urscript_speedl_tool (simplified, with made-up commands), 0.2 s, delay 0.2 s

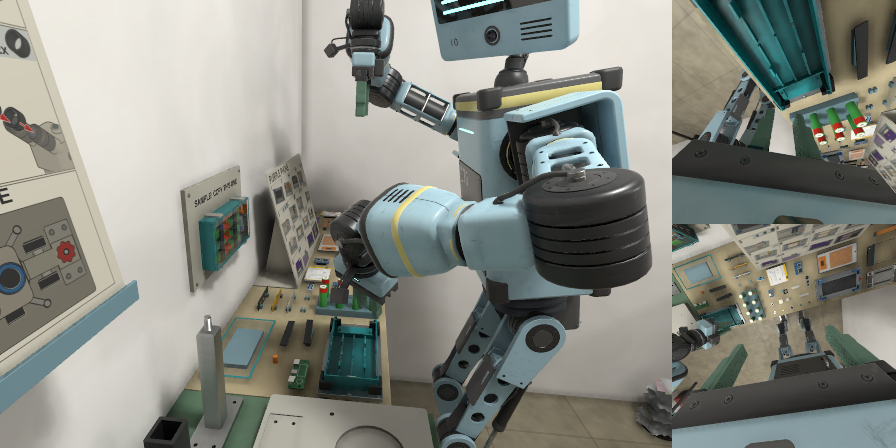R 63 12 921, 0 100 0, 14 0 99, 110. L 78 374 639, 17 90 39, -72 -15 67, 27. Base. Camera 458, 1 31 95, 100 -3 0

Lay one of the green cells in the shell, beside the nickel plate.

right: speedl(in_tool([0.000, 0.000, 0.000, 0.00, 0.00, 0.00]), a=5)
right: rq_move(0)
left: speedl(in_tool([-0.140, 0.040, 0.086, -0.43, -0.39, -1.07]), a=5)
left: rq_move(193)
set_base([0.000, 0.000, 0.00])
